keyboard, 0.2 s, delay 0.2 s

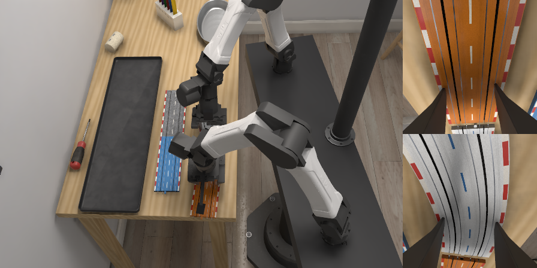R -58 1160 832, -1 93 -35, 100 0 -2, 58. L -70 1160 625, 1 93 36, -100 -1 5, 56. Camera 1180, -6 82 57, 100 8 0

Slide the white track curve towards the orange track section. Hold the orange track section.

-
